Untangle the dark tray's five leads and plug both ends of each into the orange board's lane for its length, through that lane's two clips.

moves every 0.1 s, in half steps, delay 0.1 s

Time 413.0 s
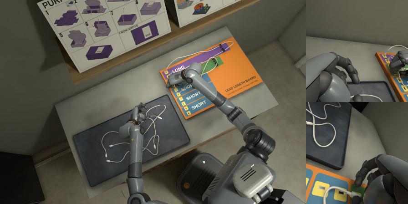C572 R514867398492600500401492490007t518530608i525563609m506544575r487540566e602837341 L474843350572564527548482414009t517472607i526436609m506456575r487460566e470796229

R503504503t500502500i500497500
Rt500504500i500495500
Ri500495500
Rt500503500i500495500
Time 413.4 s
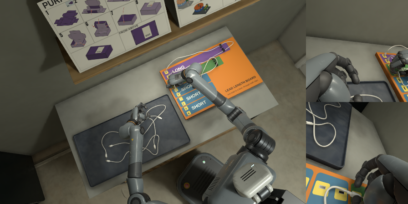C572 R515867398492600500401492490004t518531608i525561609m506544575r487540566e602837341 L474843350572564527548482414009t517472607i526436609m506456575r487460566e470796229

Rt499502500i499495500
Rt499503500i499495500
Rt500503500i500494500
Rt500504499i500497499
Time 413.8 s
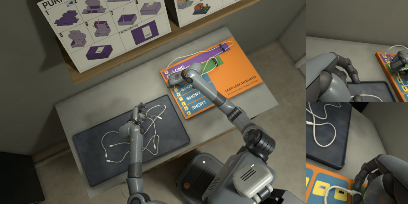C572 R515867398492600500401492490000t517534608i525555609m506544575r487540566e602837341 L474843350572564527548482414009t517472607i526436609m506456575r487460566e470796229

Ri500496498m500500499
Rt501507497i499494496m500500497r500500498
Rt502509496i500491495r500500497
Rm500500497
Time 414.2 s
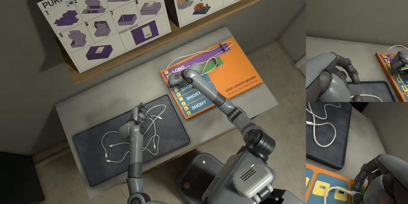C572 R515867398492600500401492490000t517536608i524553609m506544574r487540566e602837341 L474843350572564527548482414009t517472607i526436609m506456575r487460566e470796229

R501504502m500500497r500500497
Rm500500497r500500497
Rm500500497
Rm500500497r500500497 L500500500
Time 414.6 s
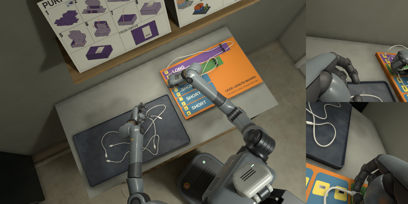C572 R515867398492600500401492490000t517536608i524552609m506544570r487540562e602837341 L474843350572564527548482414009t517472607i526436609m506456575r487460566e470796229

hold
Rm500500497r500501497
hold
Rm500500497
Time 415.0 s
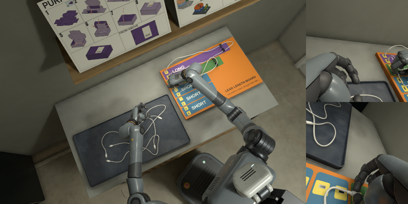C572 R515867398492600500401492490000t517536608i524552609m506544567r487541558e602837341 L474843350572564527548482414009t517472607i526436609m506456575r487460566e470796228

Rm500500497r500501499
hold
R506492493
R510480482500498500500
R515480471500486500500
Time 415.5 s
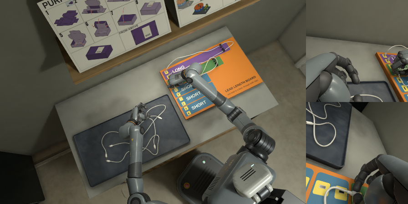C572 R515866398492600500401492490000t517536608i524552609m506544563r487542557e602837341 L474844350572564527548482414009t517472607i526436609m506456575r487460566e470796228

R515488464500472500500
R518498457500462500500
R520502451498454500500
R521502447498452500500
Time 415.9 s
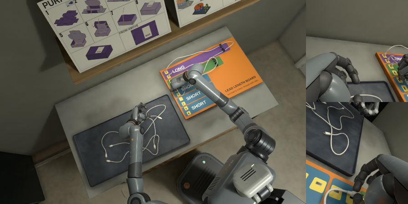C572 R519864390493600499404493472000t516536608i524552609m506544563r487542557e606837341 L474843350572564527548482414009t517472607i526436609m506456575r487460566e470796229

R521500447500452502500
R519500453500456500500
R516502461498462500500
R510510474498474500500
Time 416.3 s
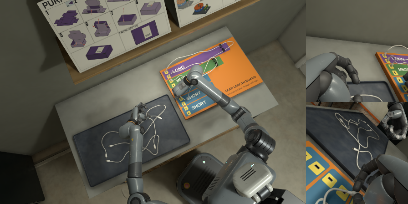C572 R523864379493600496420492441000t516536608i524552609m506544563r487542557e608837341 L474843350572564527548482414009t517472607i526436609m506456575r487460566e470796229

R505520487498488500500
R501516494
hold
R500500498
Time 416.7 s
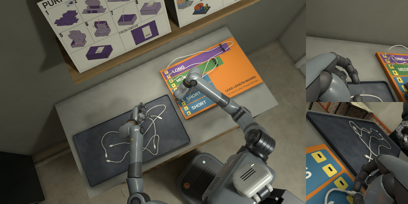C572 R524867375493600494427491432000t516536608i524552609m506544563r487542557e608837341 L474844350572564527548482414009t517472607i526436609m506456575r487460566e470796229

hold
Rt502508496i500493495m500501500
Rt501503498i500497498
Rt500499500i500501500m500499500
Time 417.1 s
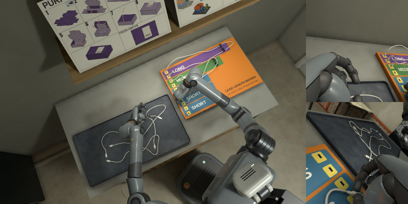C572 R525867375493600494427491432000t516536608i524552609m506544563r487542557e608837341 L474843350572564527548482414009t517472607i526436609m506456575r487460566e470796228

Rm500499500
Rt500498500i500502500
Rt500497500i500502500
Rt500495500i500505500m500500501
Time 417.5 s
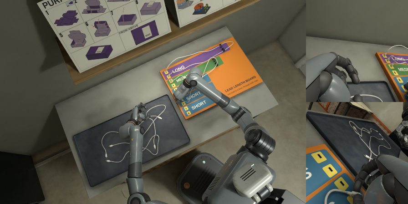C572 R524867375493600494427491432000t516534608i525554610m506544563r487542557e608837341 L474843350572564527548482414009t517472607i526436609m506456575r487460566e470796228

R500500500t501491501i501511500m500500505r500499505
Rt501495500m500499507
Rt501498499m500499507r500499505
Rm500500506r500499505
